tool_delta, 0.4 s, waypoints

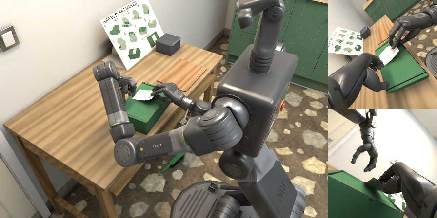R -44 806 946, -79 42 44, -37 -91 21, 0, tips 15 40 124, 21 51 126, 4 52 125, -12 47 121, -28 49 109. L -156 790 906, -1 100 -2, -43 -2 -90, 46, tips 15 -16 124, 21 -77 125, 4 -77 125, -13 -79 122, -28 -81 109. Base. Camera 1767, 0 69 73, 100 0 0

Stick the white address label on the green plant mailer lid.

R500487506500500500500t502511495i499491497m501496498r500500500l500500500 L506442509499500499501t500500500i500500500m500500500r500500500l500500499 B500500500
